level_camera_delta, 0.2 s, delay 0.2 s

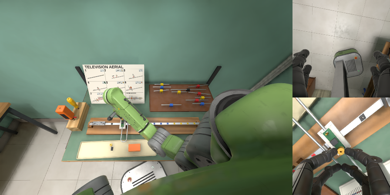R -144 692 330, 4 100 6, -80 0 60, 12, tips 18 -14 147, 18 14 146, -18 7 144, -18 -8 144. L -484 640 -311, 0 100 0, -15 0 99, 126, tips 18 74 147, 18 -74 147, -18 -74 147, -18 74 147. Base. Head -25 55. Camera 774, 0 82 57, 100 0 0

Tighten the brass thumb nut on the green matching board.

R486500503500403500507t500496500i500504500m500504500r500496500 L500500500 B500500500
